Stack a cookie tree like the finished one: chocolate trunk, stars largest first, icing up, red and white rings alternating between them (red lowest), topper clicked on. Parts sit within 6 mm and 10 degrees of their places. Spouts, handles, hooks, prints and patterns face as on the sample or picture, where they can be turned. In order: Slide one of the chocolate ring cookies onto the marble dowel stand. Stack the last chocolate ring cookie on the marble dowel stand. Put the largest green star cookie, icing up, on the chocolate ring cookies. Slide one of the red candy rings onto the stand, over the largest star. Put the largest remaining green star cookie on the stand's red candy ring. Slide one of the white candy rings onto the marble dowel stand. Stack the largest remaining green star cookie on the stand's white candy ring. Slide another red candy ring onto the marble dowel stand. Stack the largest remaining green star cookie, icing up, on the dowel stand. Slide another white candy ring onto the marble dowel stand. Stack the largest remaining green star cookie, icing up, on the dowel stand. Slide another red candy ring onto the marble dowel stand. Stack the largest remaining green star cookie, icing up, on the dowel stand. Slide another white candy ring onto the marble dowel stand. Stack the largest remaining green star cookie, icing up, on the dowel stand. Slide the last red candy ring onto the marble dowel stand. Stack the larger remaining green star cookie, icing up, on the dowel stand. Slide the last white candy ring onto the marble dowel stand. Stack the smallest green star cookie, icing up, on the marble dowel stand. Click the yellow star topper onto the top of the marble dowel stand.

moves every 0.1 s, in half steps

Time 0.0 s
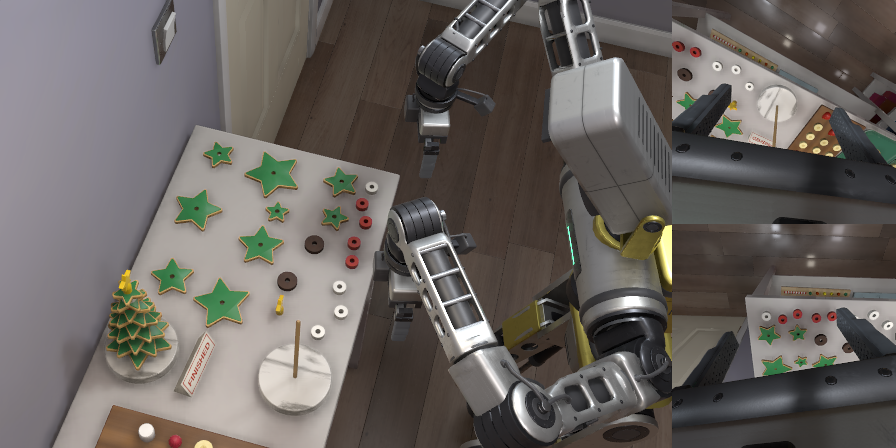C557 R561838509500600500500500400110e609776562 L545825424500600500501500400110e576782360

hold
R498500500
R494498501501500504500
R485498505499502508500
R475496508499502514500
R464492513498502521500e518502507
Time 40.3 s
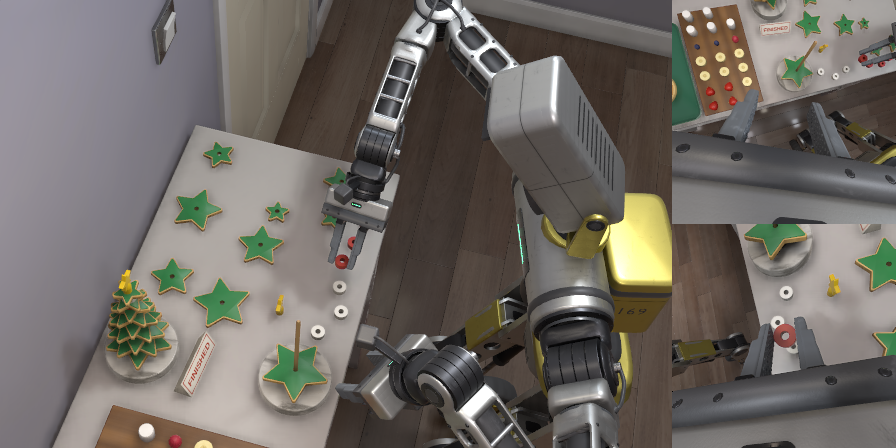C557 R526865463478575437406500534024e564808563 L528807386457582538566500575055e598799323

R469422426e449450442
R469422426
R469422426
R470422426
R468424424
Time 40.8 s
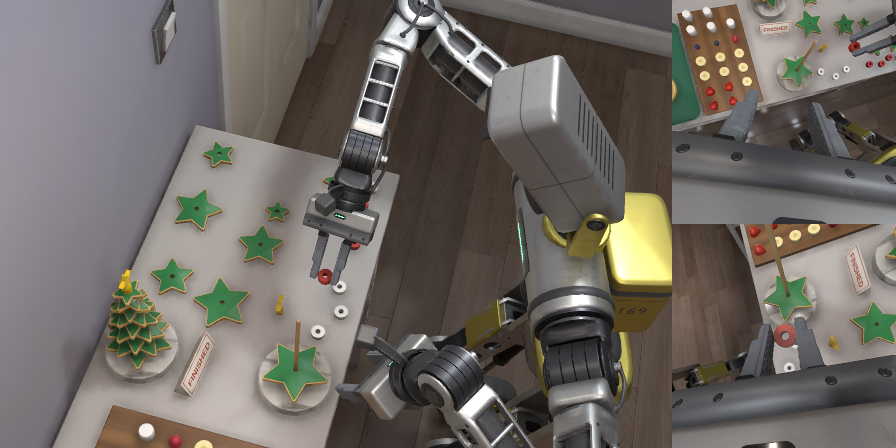C557 R517844443478575437406500534024e552796546 L528807386457582538566500575055e598799323

R468428422
R465442417
R464460415
R472488432e479490431
R482510456
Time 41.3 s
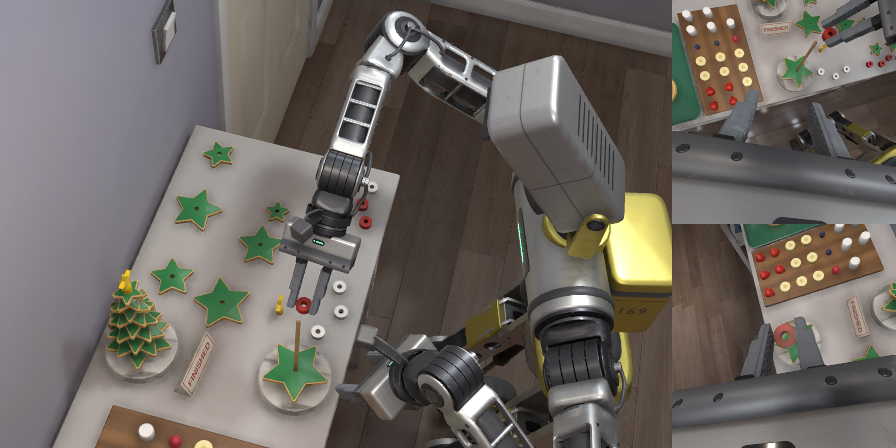C557 R509831421478575437406500533024e544791524 L528807385457582538566500575055e598799323

R491514481
hold
hold
R500500500
R500502500
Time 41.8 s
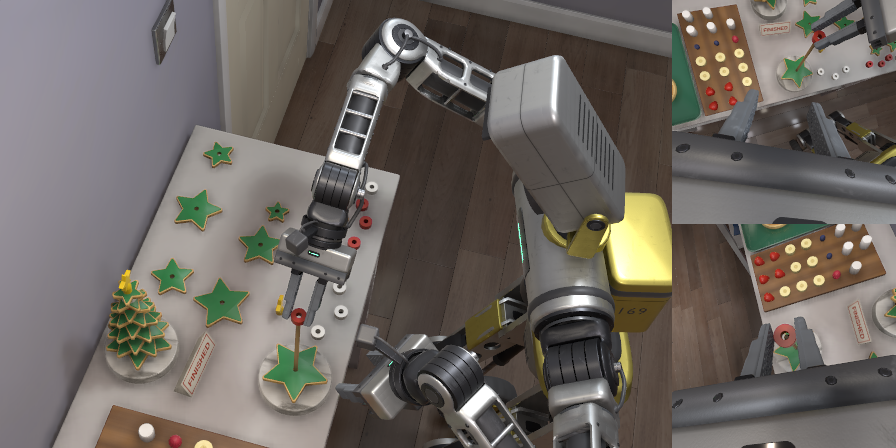C557 R507833419477574437406500534024e543791522 L528807385457582538566500575055e598799323

R500510500
R500520498
R500530498
R500538500
R500556500
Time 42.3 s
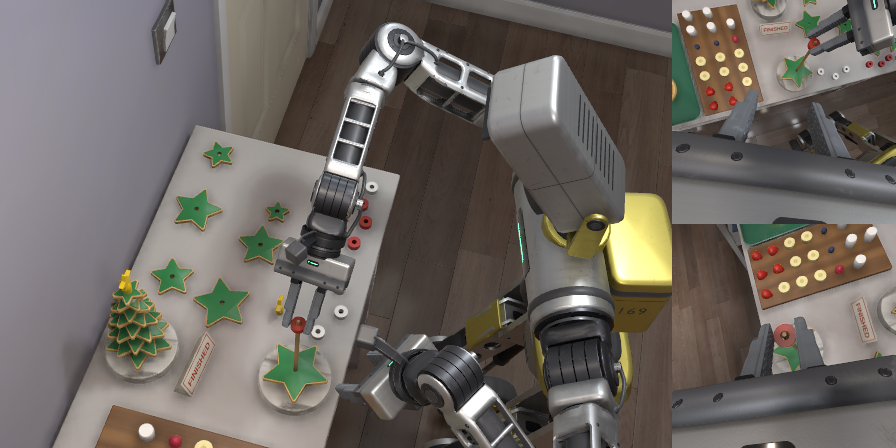C557 R507840419477574437406500534024e542793522 L528807385457582538566500575055e598799323

R500574500
R500582500
R500584500
R502586500e490528490
R502584500
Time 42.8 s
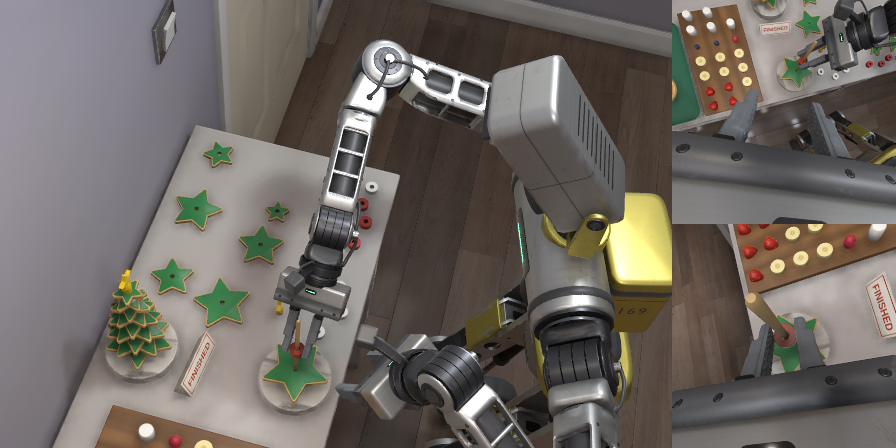C557 R508863419478574437406500533024e539802520 L528807386457582538566500575055e598799323

R500580500
R500574500
R500556500
R500536500
R500518502
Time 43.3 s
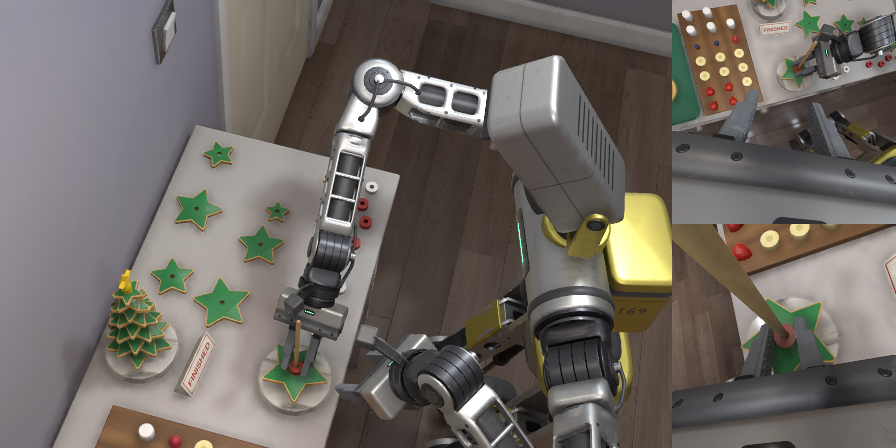C557 R508878419478574437406500533024e537810518 L528807385457582538566500575055e598799323

hold
hold
hold
R498498500500500500540
R498500500500500500540
R500500500500500500540
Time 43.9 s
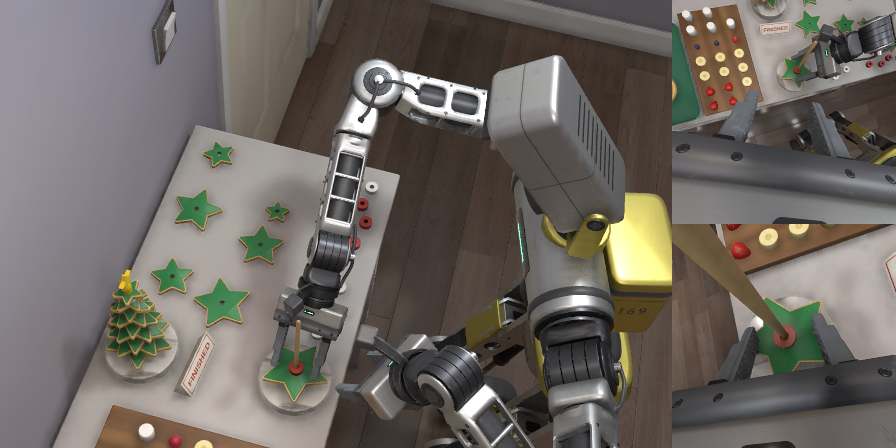C557 R507879419477574437406500534064e537810518 L528807385457582538566500575055e598799323

R502500500500500500536
hold
hold
R501490506
R505474517
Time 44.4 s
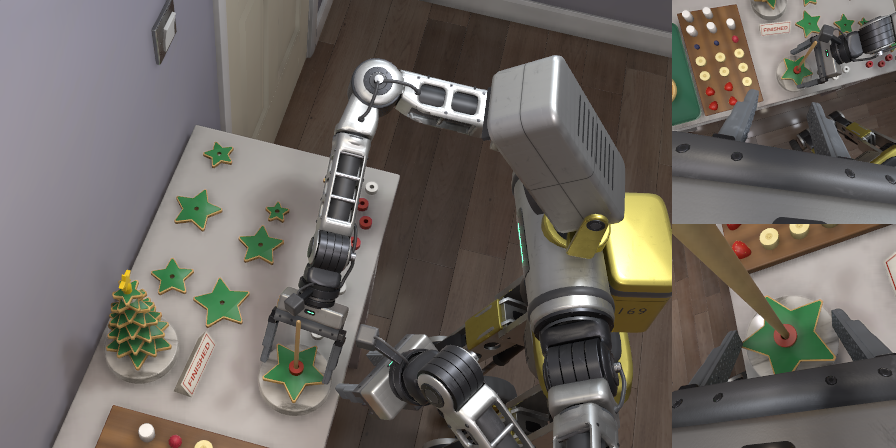C557 R508878419477574437406500534100e537810519 L528807385457582538566500575055e598799323

R505464540500502500500e513472536
R500468567500506500500e520472557
R475478578500514500500e523480563
R440490574500524500500e516496544
R414498566500532500500e511498527
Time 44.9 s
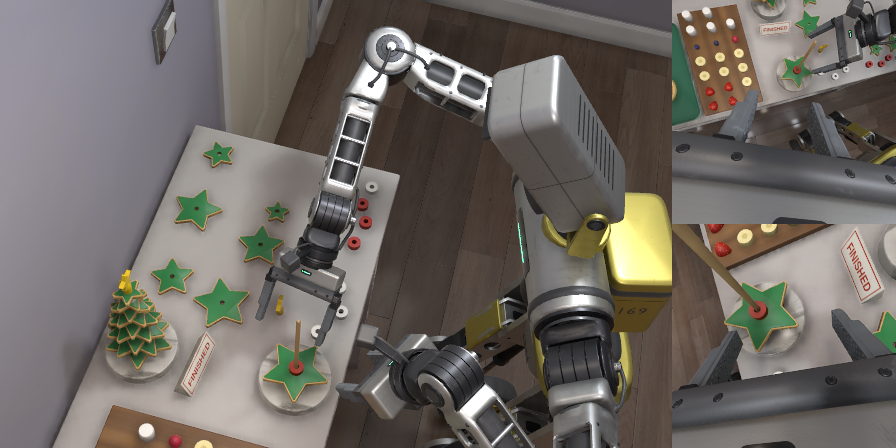C557 R502871435471574440410500543100e542804532 L528806386457582538566500575055e598799323

R406502566500534498500
R408500563500534500500
R413504560500534500500
R430520549500528500500
R448544538500518500500
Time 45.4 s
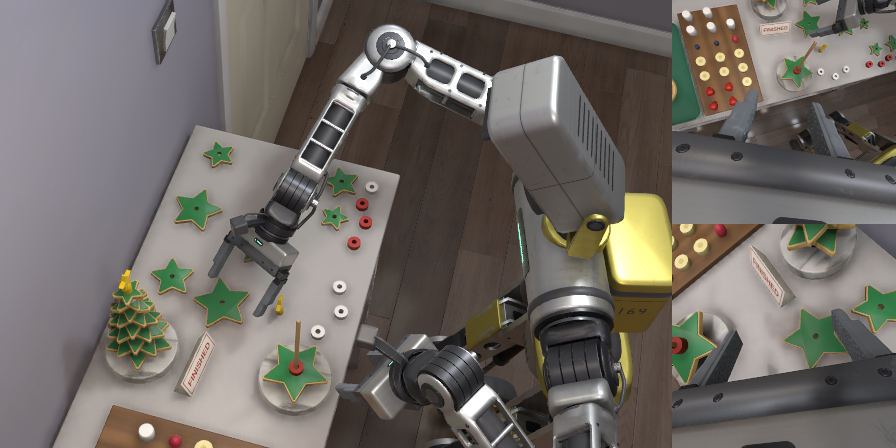C557 R479873452454574451427501568100e543807534 L528807385457582538566500575055e598799323

R467558522
R485556509502502502500
R496540503e494514489
R500516500
hold
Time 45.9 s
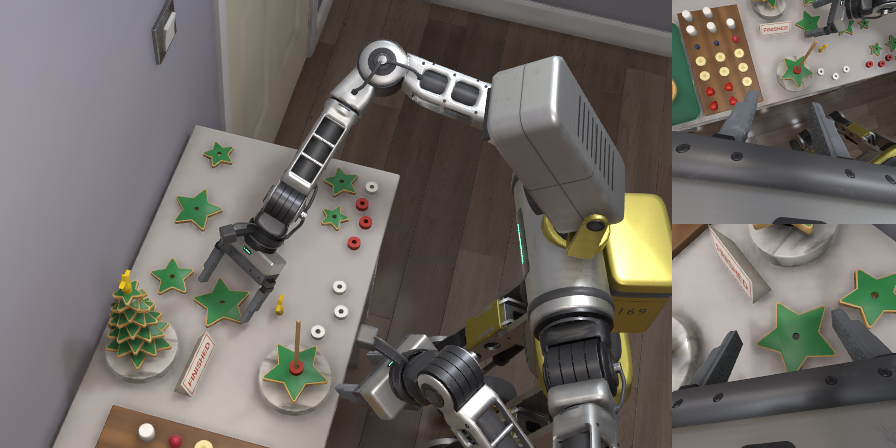C557 R475884455452574453430500571100e541813532 L528807385457582538566500575055e598799323

hold
hold
R500516500498500500497
R500532500498500500496
R500538500
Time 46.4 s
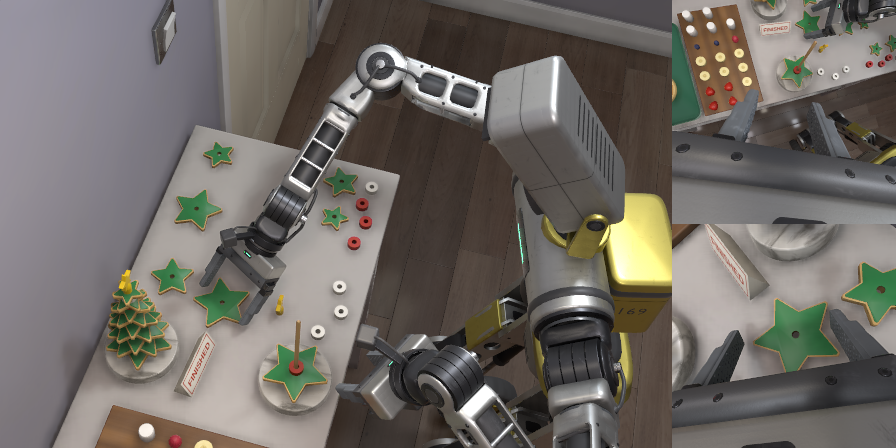C557 R475888455452574452430500571096e541815532 L528807386457582538566500575055e598799323

R500530498500500500497
R502518500
R500506500500500500497
hold
R500500500500500500497
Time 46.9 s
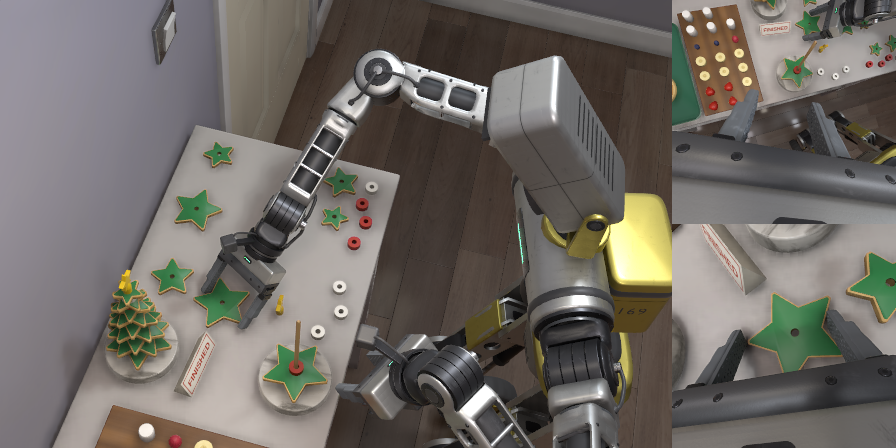C557 R475892454452574452430500571088e540818531 L528807385457582538566500575055e598799323

hold
R500500500500500500497
hold
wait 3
R502478500
R504454497
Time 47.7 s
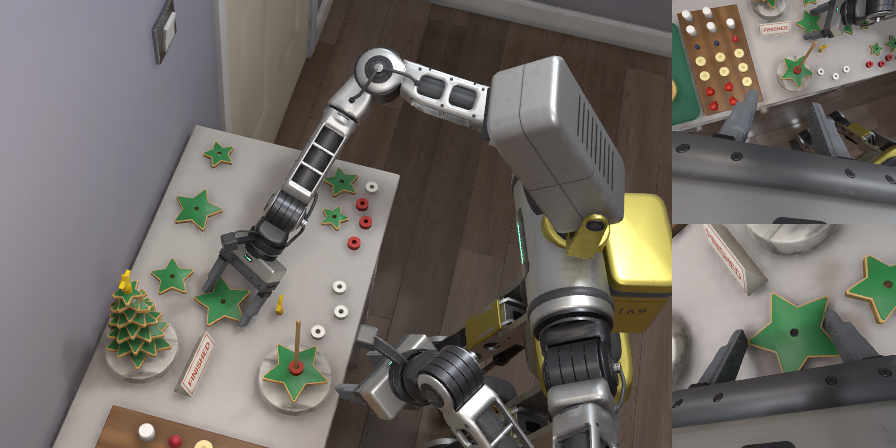C557 R475889454452574452430500571086e540817532 L528807385457582538566500575055e598799323

R506424491500502500500e507448507
R515408483502504500500
R522400476502506500500
R525400471500506498500
R525400469500506500500e513440492
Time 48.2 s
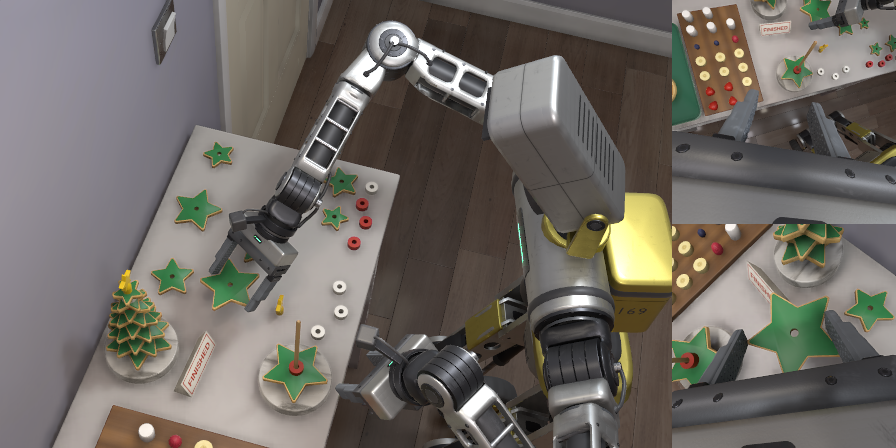C557 R480863449451574455433500574086e543802532 L528807386457582538566500575055e598799323

R527400469500506500500e514440487
R529400468500506500500e516442485
R529402468500506500500e515446483
R534410461500508500500e515446473
R542420450500508500500
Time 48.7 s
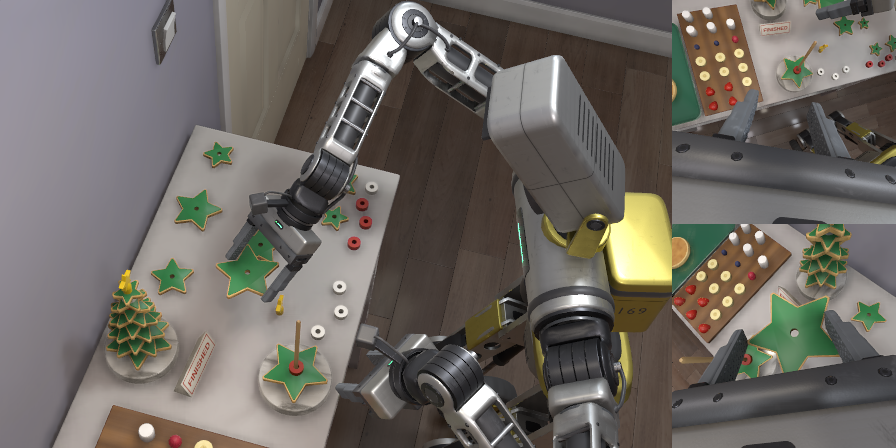C557 R488837439447574459438500578086e547787528 L528807386457582538566500575055e598799323

R554438438500508500500
R563458430500506500500
R568480427500506500500
R564498428500506500500
R549512444
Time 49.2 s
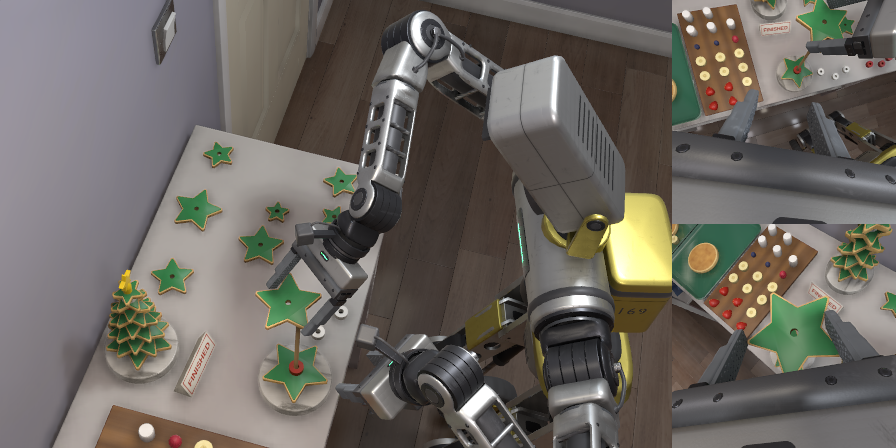C557 R505830420445574462443500582086e550776512 L528807385457582538566500575055e598799323

R532518464500502498500
R516512485e503494481
hold
R500500500
hold
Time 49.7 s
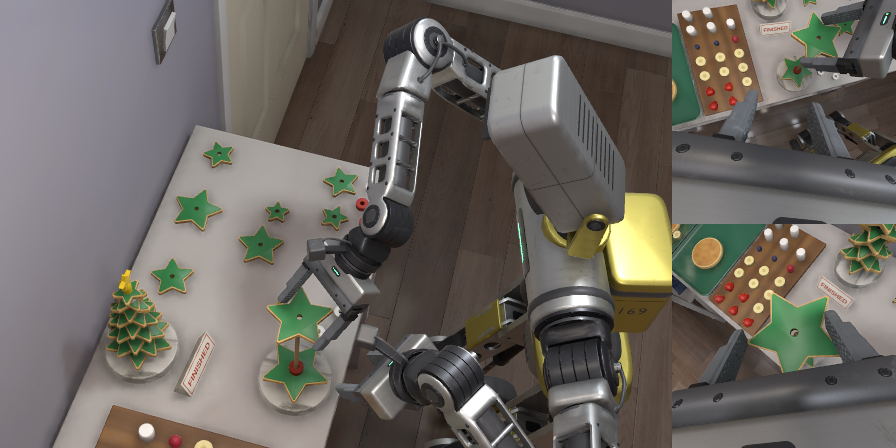C557 R508833417445575462443500582086e550775507 L528807386457582538566500575055e598799323

hold
hold
R500510500
R498520500
R498528500
R500534500
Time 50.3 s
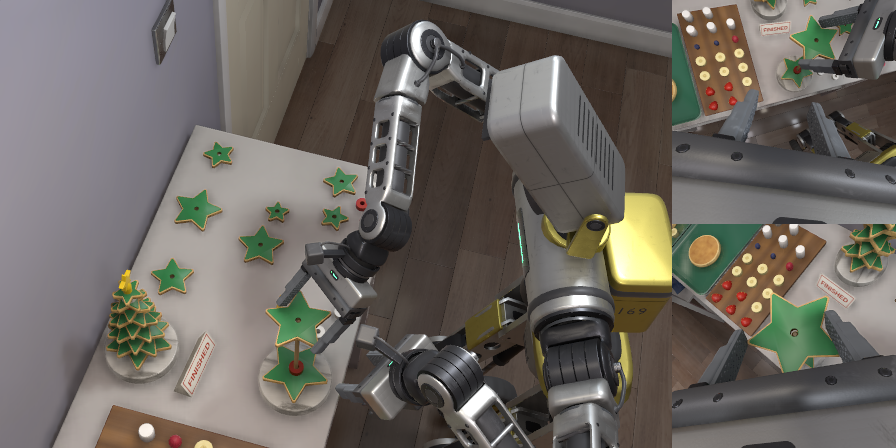C557 R508836417445575462443500582086e549776507 L528807385457582538566500575055e598799323

R502552500
R500568500
R500578500
R500580500e482532481
R502582500e482534481
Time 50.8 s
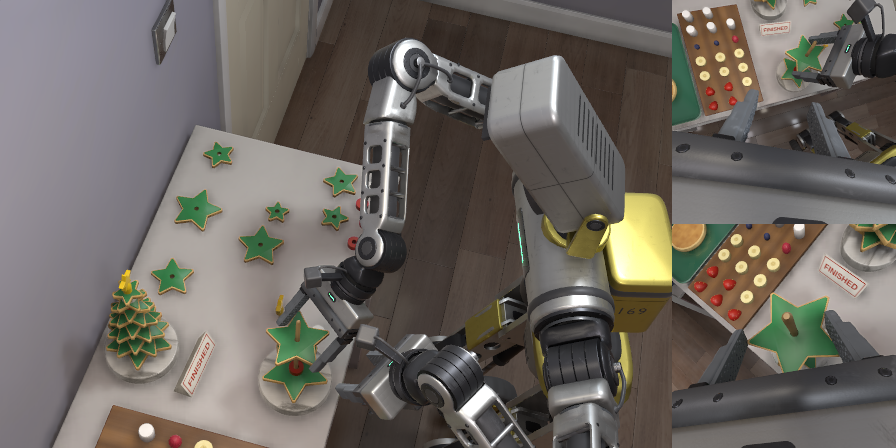C557 R508854417445575462443500582086e545784504 L528807386457582538566500575055e598799323

R502580500e479542485
R500578502e479546485
R500570500e483542487
R500552500
R500534500
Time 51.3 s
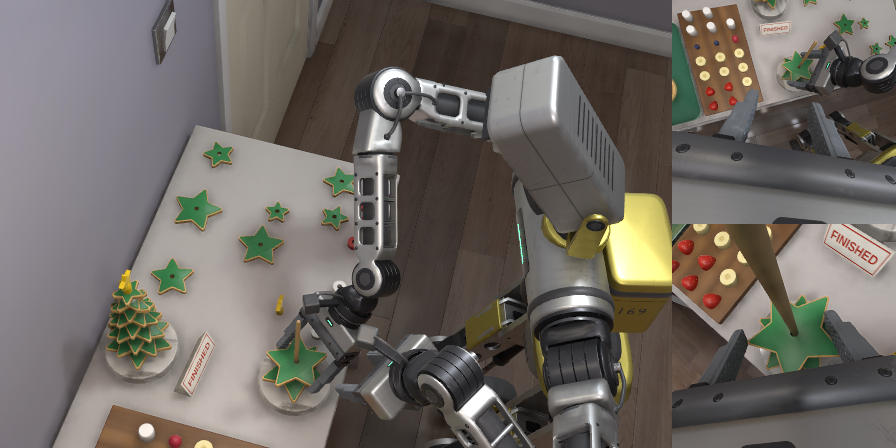C557 R508874417445575462443500582086e540795500 L528807385457582538566500575055e598799323

R500516500
hold
hold
R500500502500500500514
hold
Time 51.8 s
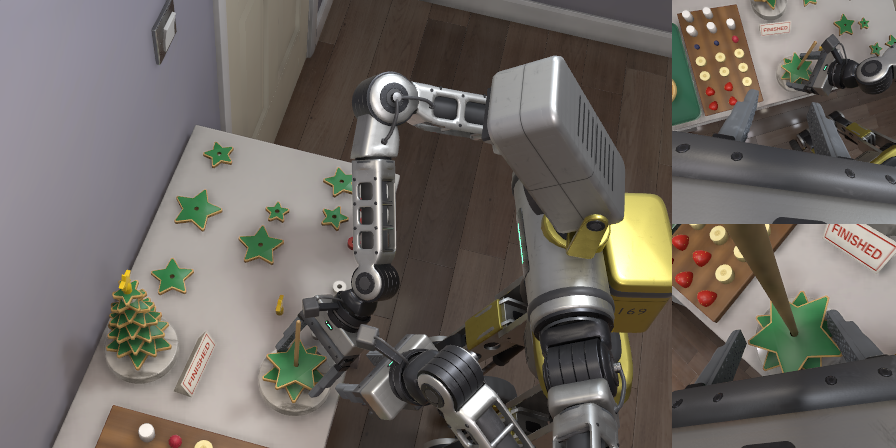C557 R508876417445575462443500582091e539797500 L528807385457582538566500575055e598799323

hold
hold
R502496500
R504478501
R507462505
R505470503
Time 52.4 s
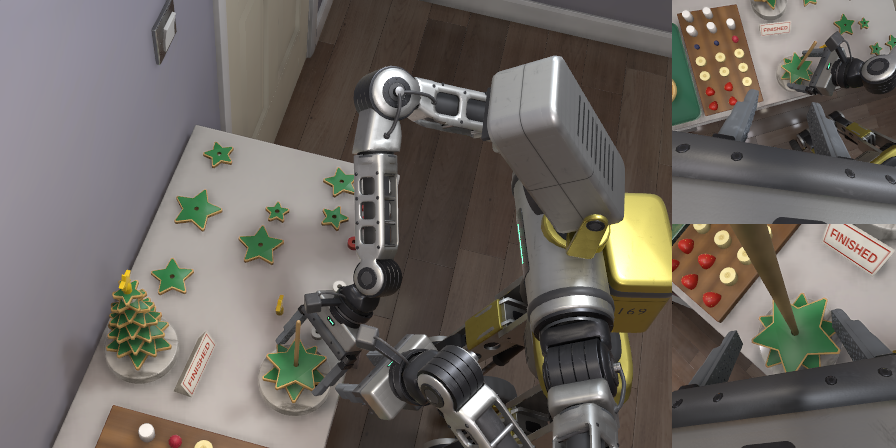C557 R509871418445575462443500582100e540794501 L528807385457582538566500575055e598799323

hold
hold
hold
R521472525500498502460e510472525
R541448548500494502460e522448555
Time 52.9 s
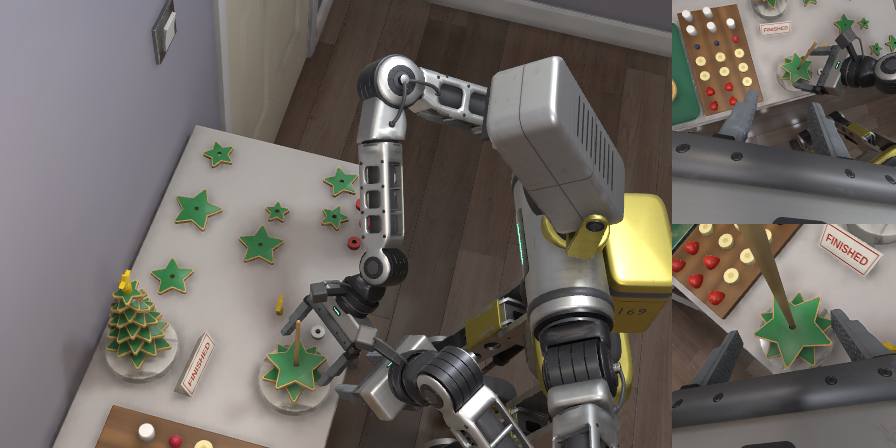C557 R512866422445574462442500582083e541791503 L528807385457582538566500575055e598799323

R535460549500480500460e520462566
R517492536500468500470e512488565
R506512533500462500500
R505520538500462500500
R505520542500462500500
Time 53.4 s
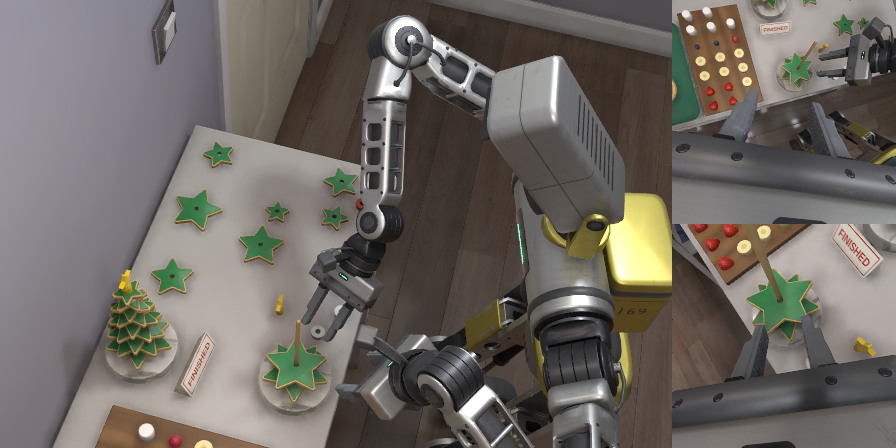C557 R516865431457574448423500564038e545787521 L528807385457582538566500575055e598799323

R505522540500462498500
R504524534502462498500
R503526528500464500500
R503544526500474502500
R501562526500486500500
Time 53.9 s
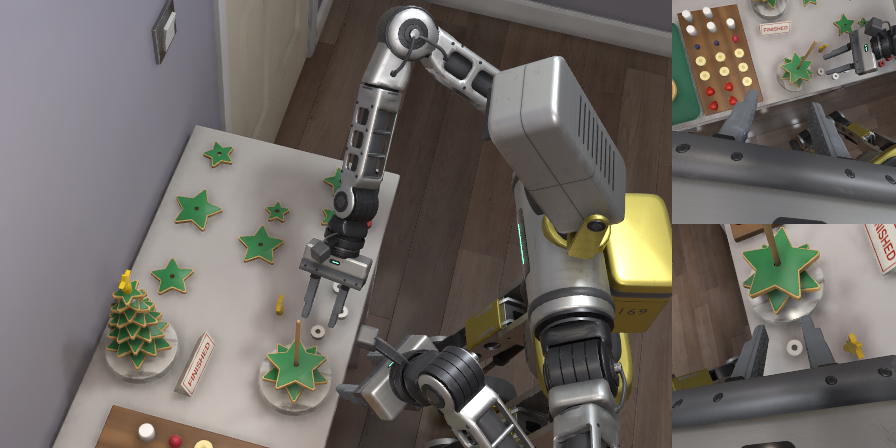C557 R517873440476574438407500536038e548784526 L528807385457582538566500575055e598799323

R499564518
R499552508
R500528500
R500510500
hold
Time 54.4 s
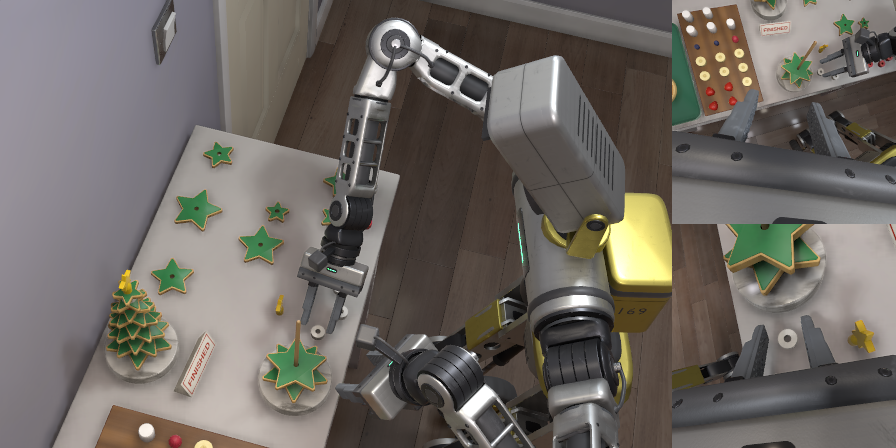C557 R517884443477574437406500534038e544797531 L528807385457582538566500575055e598799323

hold
R502514500500500500497
R502530500
R500536500500500500497
R498530500
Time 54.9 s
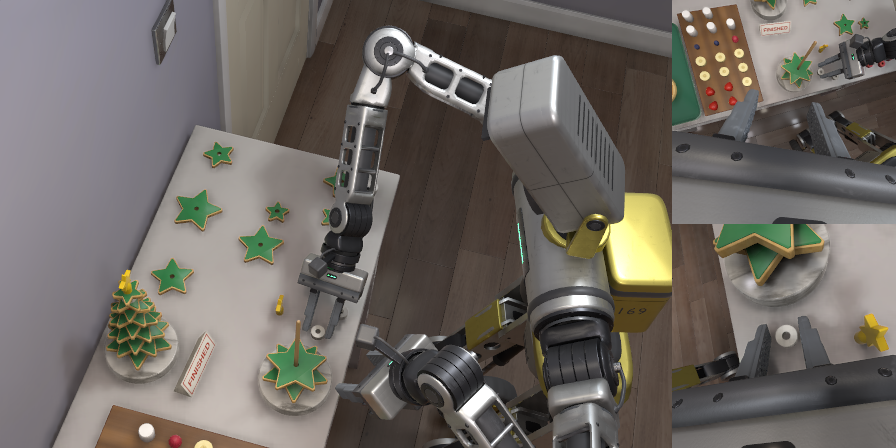C557 R517890443478574437406500534032e542803532 L528807386457582538566500575055e598799323

R500518500500500502497
hold
R500500500500500500497
R500500500
R500500500500500500497
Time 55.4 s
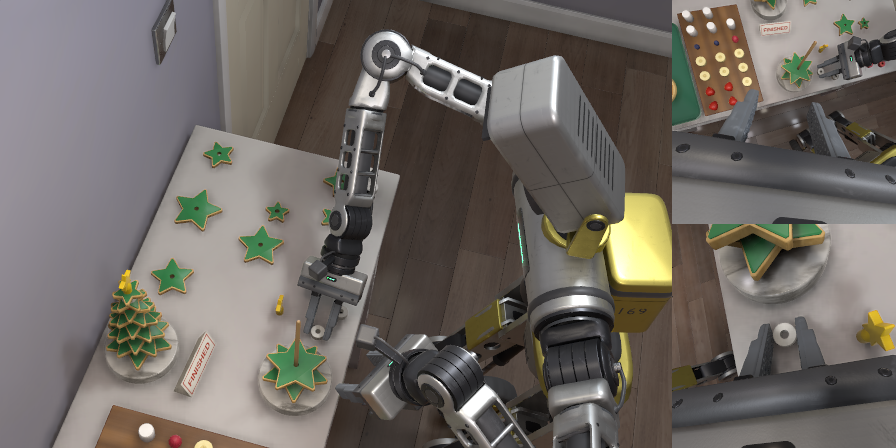C557 R517892443477574437406500534024e542807533 L528807385457582538566500575055e598799323

hold
hold
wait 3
R500480500
R502456498
R512430490
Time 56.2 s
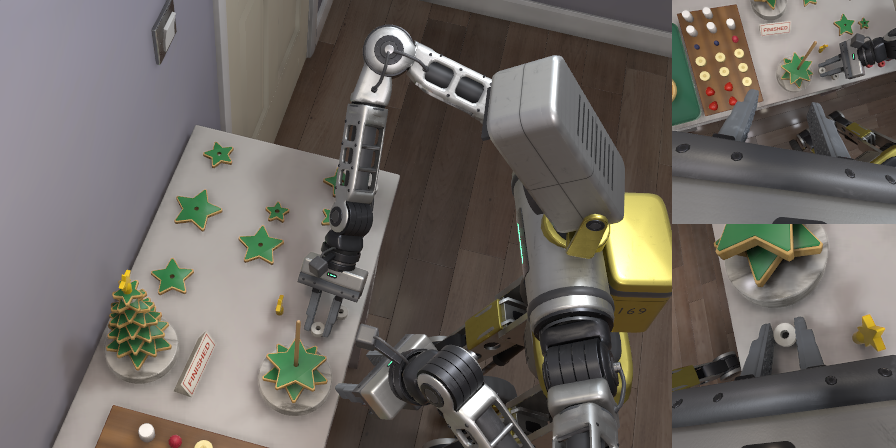C557 R517887443477574437406499534024e543802532 L528807386457582538566500575055e598799323

R521414482e524406475
R528408477e530406474
R534408474e532426488
R535408471e529452503
R537408471e528462507
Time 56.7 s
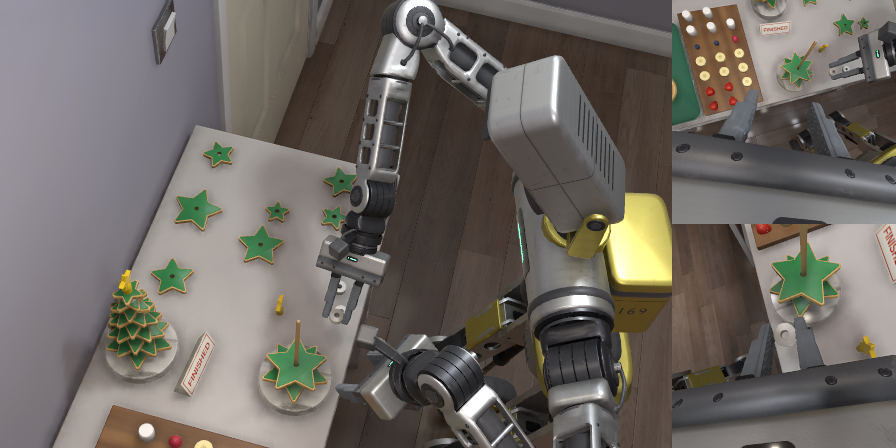C557 R525863436477574437406499534024e551782529 L528807385457582538566500575055e598799323

R537408471
R537408469
R533408470
R523408471
R492414477
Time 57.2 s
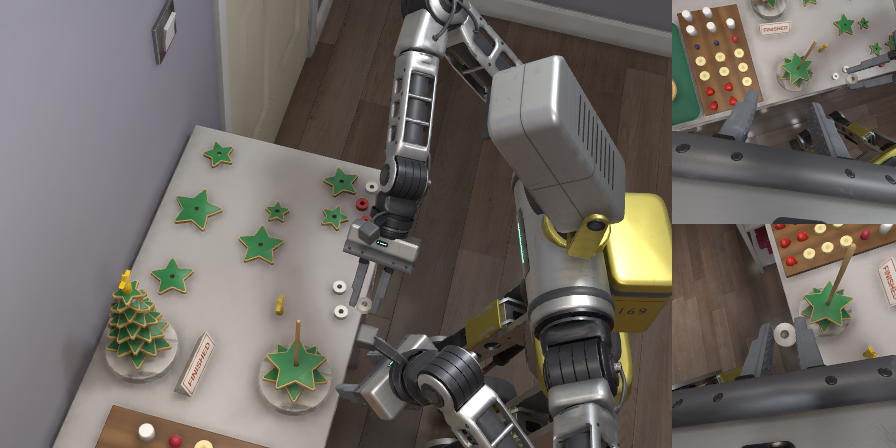C557 R534840429477574437406499534024e558772530 L528807385457582538566500575055e598799323

R460426483
R427458491
R408490496
R406510484
R415518470
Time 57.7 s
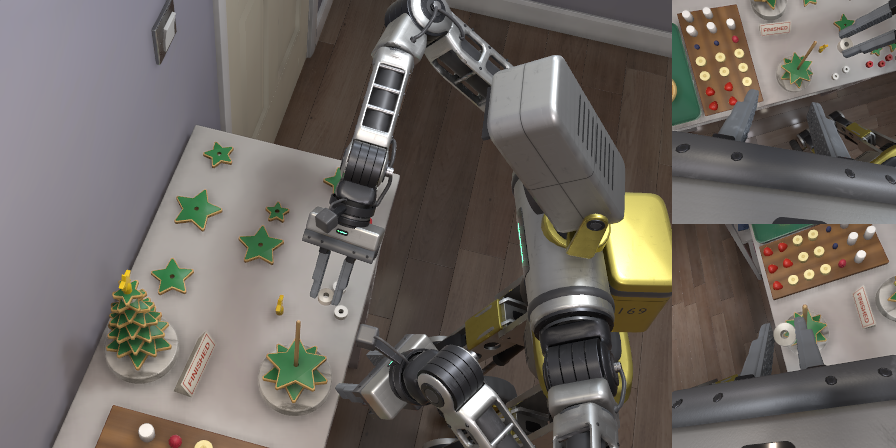C557 R515828425478575437406500534024e551780527 L528807386457582538566500575055e598799323

R445524465
R474524470e486510466
R491514483e495500481
R497504494e499498494
hold
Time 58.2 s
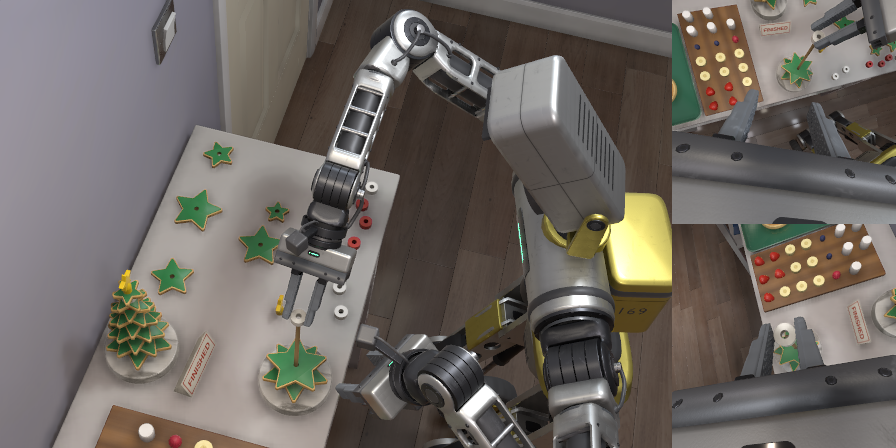C557 R507833419477574437406500534024e546784520 L528806385456582538566500575055e598799323

hold
R500510500
R500520502
R500526502500500498500
R500530502
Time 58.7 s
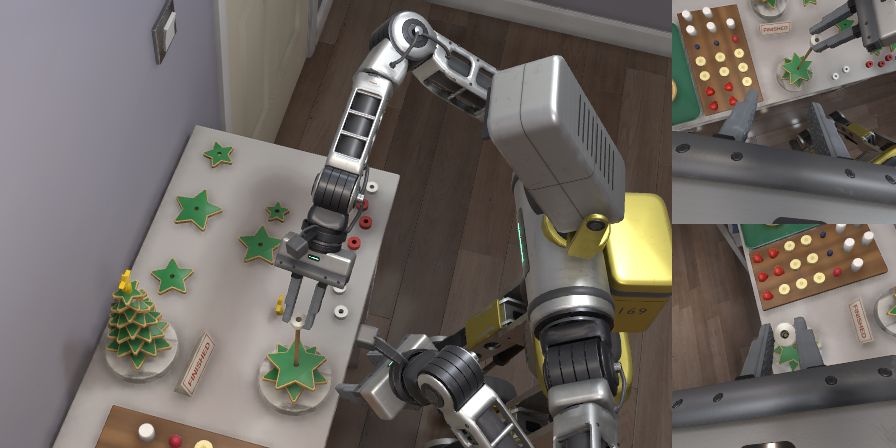C557 R508836419478574437406500534024e546785520 L528807385457582538566500575055e598799323

R500546500
R500564500
R502574500
R500578500
R500578500e489518484
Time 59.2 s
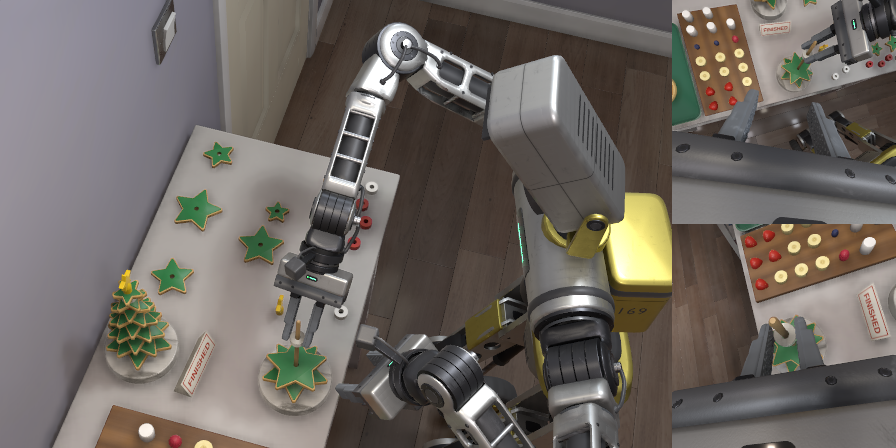C557 R507853419478574437406500534024e543791519 L528807385457582538566500575055e598799323

R502578500
R500574500
R500566500
R500548500
R502532500
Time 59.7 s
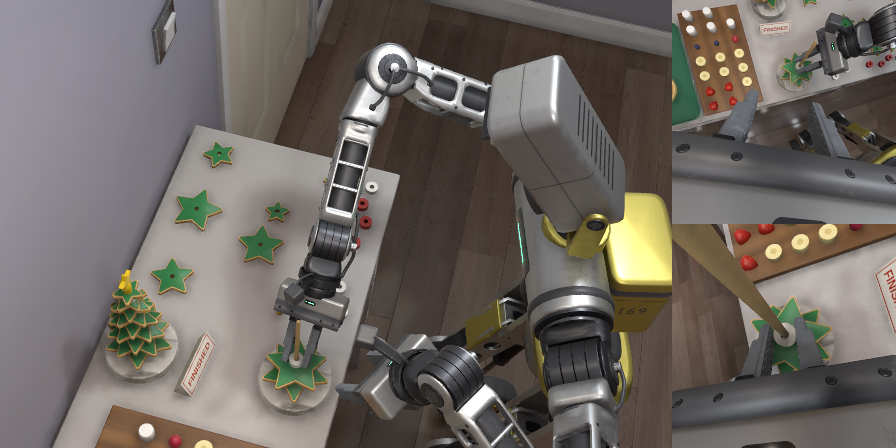C557 R508870419478574437406500534024e540796514 L528807385457582538566500575055e598799323

R500516500
hold
hold
R500500500500500500540
R500500500500500500540
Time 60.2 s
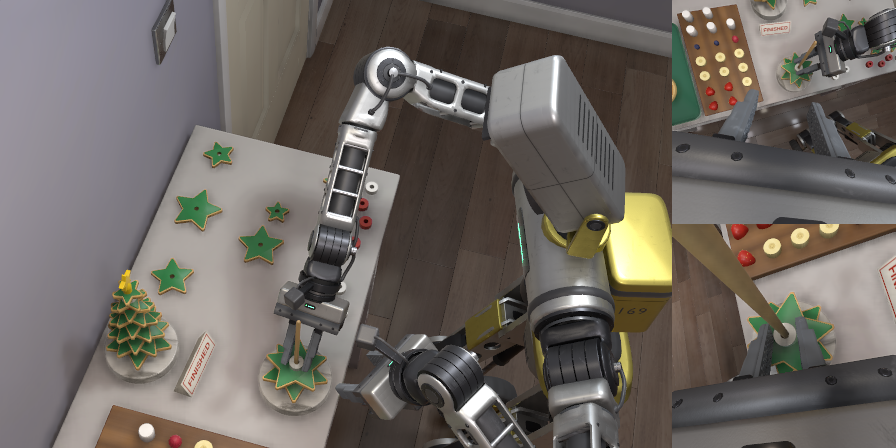C557 R508873419478574437406500534026e540796513 L528807385457582538566500575055e598799323

R500500500500500500540
R500500500500500500529
hold
hold
R500496502
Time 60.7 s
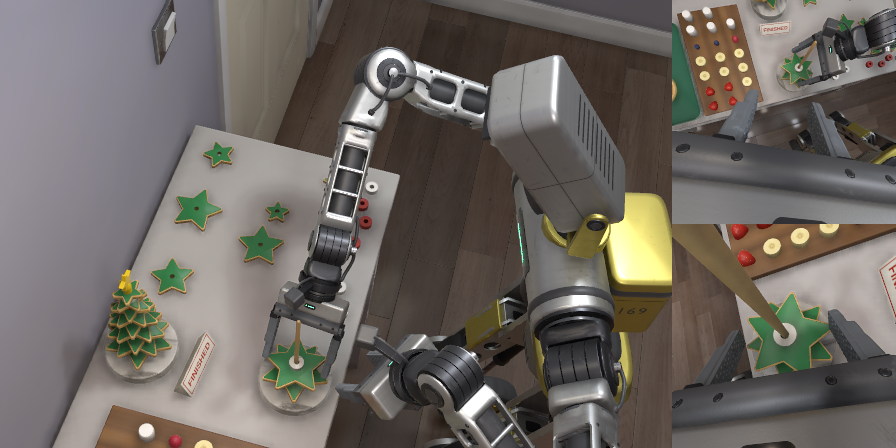C557 R508874419478574437406500534093e540796513 L528807385457582538566500575055e598799323

R504482511
R507468527
R506466556500502500500
R502474581500504500500
R479486587500516500500
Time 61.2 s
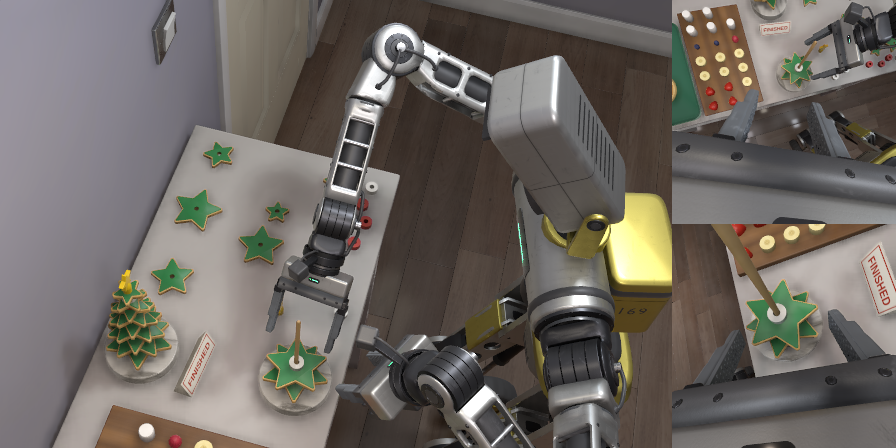C557 R509867430476574437406500535093e543792525 L528807385457582538566500575055e598799323

R456500583500530500500e521494551
R442506584500534500500e516518554
R435508589500536500500e514530556
R431506594500536500500e516534556
R433506593500536500500e517528548
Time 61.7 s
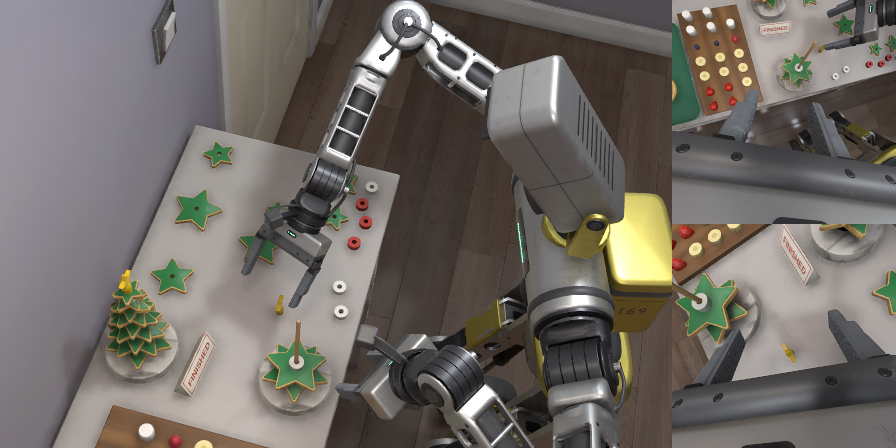C557 R495867452460574446419500559093e548797540 L528807386457582538566500575055e598799323

R433508593500536500500e517516536
R433508593502534500500e514522532
R433506593502534500500e512530530
R435506593500536500500e510520523
R435506593500536500500 L500500500
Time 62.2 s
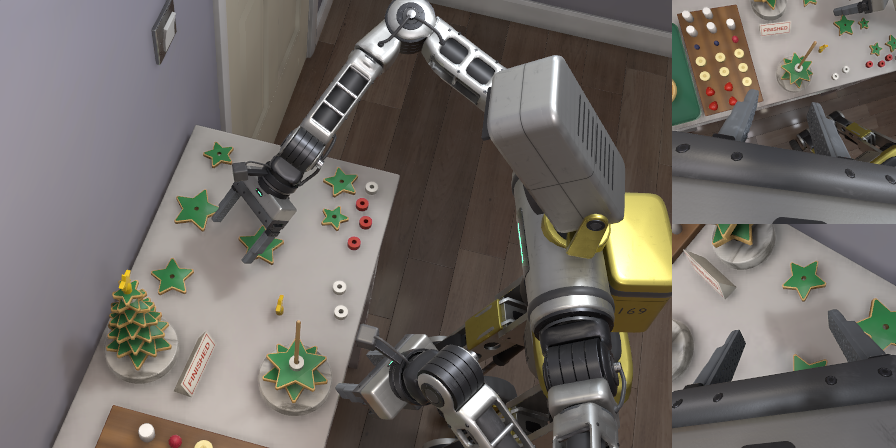C557 R476870479444574464446500584093e552803549 L528807386457582538566500575055e598799323

R439508588500534500500
R449516576500528500500
R457524565500522502500
R461540556500512502500
R464554549
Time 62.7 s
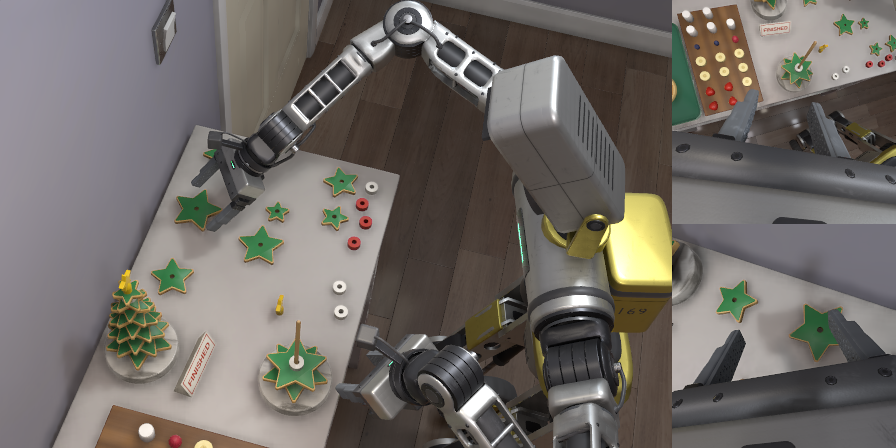C557 R462875499437574477466500594093e552808550 L528807385457582538566500575055e598799323

R472552537
R482538526
R490520514
hold
R500500500
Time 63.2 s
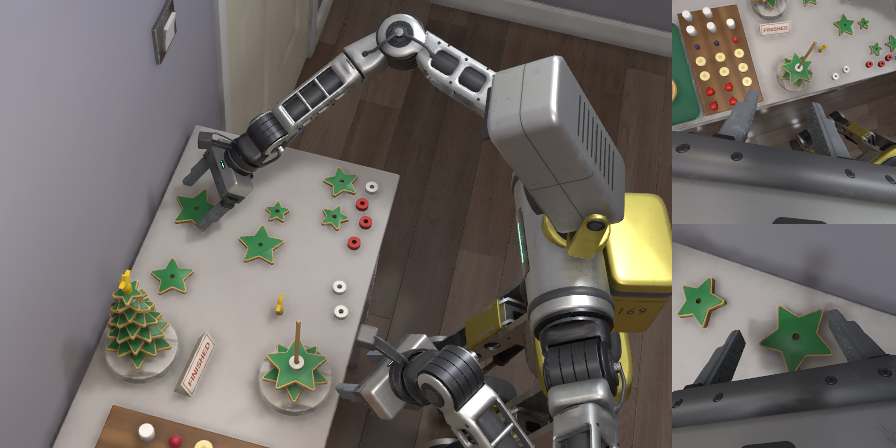C557 R458884506437574477466500594093e550814549 L528807386457582538566500575055e598799323

hold
R500502500500500500497
R500516500e495500493
R500530500502500500497e492506489
R500534500e495520495
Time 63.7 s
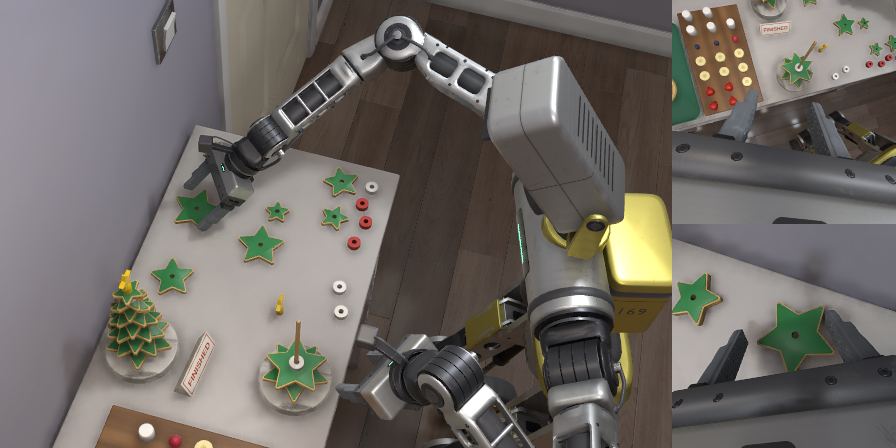C557 R458887506437574478466500594087e549814548 L528807385457582538566500575055e598799323

R500532500500500500497e498530500
R500518500e501524504
R500506500500500500497e502508502
hold
R500500500500500500497
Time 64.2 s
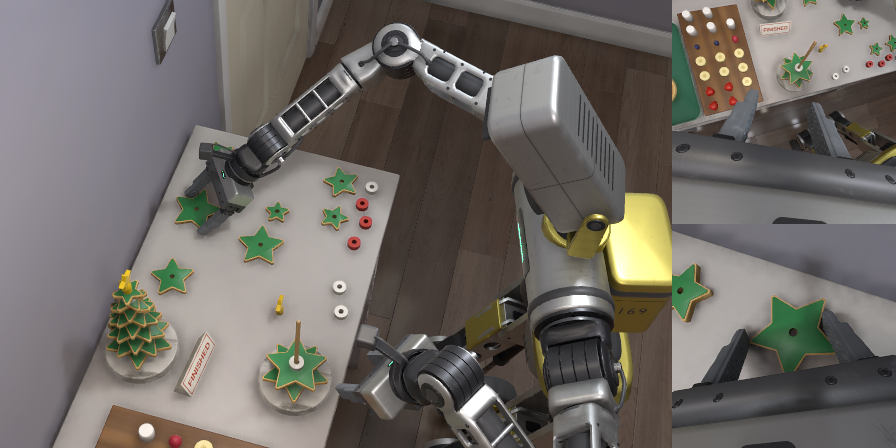C557 R458892506437574478466500594081e549819548 L528807385457582538566500575055e598799323

hold
hold
hold
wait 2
R502480498
R503456493
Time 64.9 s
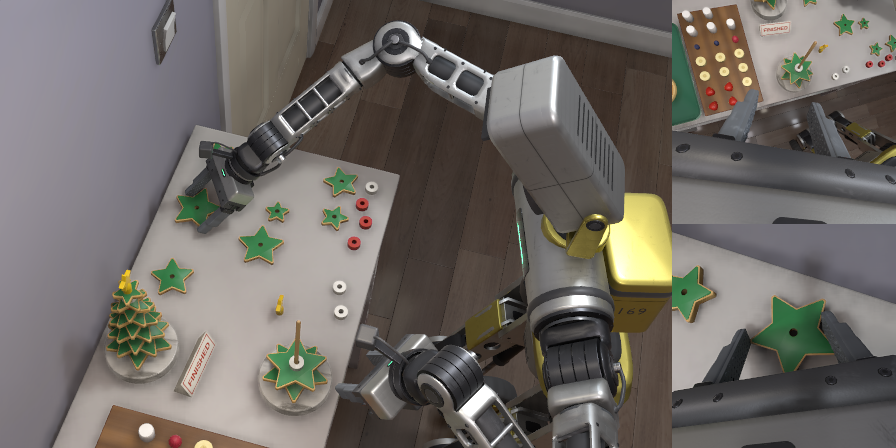C557 R458889505437574478466500594080e550818549 L528807386457582538566500575055e598799323

R512438477500494500500
R525434459500488500500
R534432439500482500500
R542436426500476500500
R545438421500476498500e503462495
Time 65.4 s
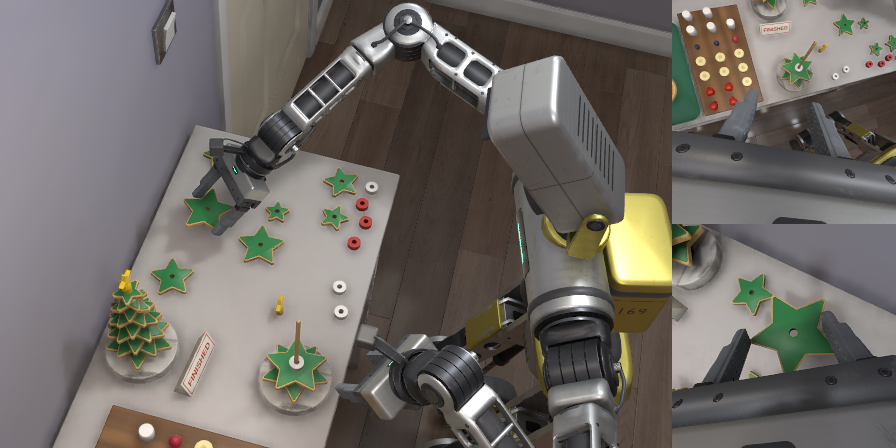C557 R466871491441574468452500588080e552810551 L528807385457582538566500575055e598799323

R545438421500476498500
R547440421500476500500
R547440421498476500500
R545440423498476500500
R545440423500476500500
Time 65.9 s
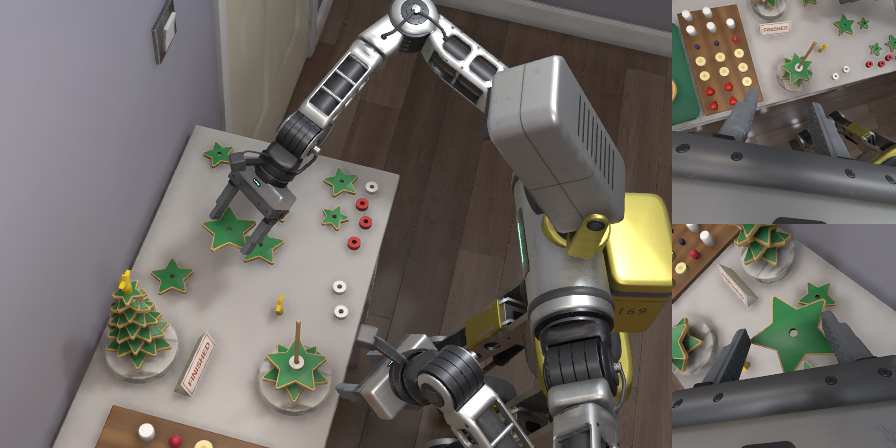C557 R479855470449574456434500575080e552801549 L528807386457582538566500575055e598799323

R547438421500476500500
R547438421500476500500
R547438422500476500500e490470469
R547440422500476498500e492468467
R545446423500472498500
